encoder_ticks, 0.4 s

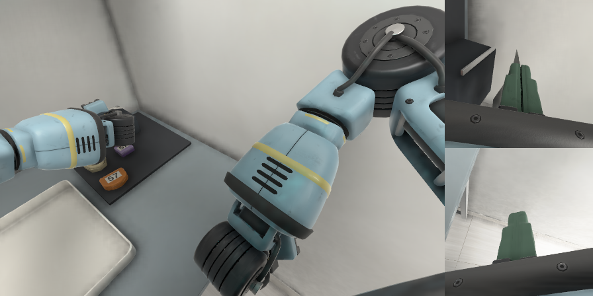R joints 129 6 -124 133 -97 100 137, 334 -170 940, 37 -61 -70, -33 -79 51, 0. L joints 112 16 -120 59 24 -74 23, 771 282 1003, 76 60 -23, 18 14 97, 0. Torso joints 448. Base. Head -11 44. Camera 171 -16 1366, 71 -14 -69, -20 -98 0
3515,2121,633,3567,940,3188,3608,0,3325,2225,686,2725,2322,1203,2305,0,448,0,0,2048,1918,2543

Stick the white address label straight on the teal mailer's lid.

3516,2121,634,3567,941,3189,3608,0,3409,2337,637,3072,2177,1222,2389,0,447,0,0,2048,1917,2543
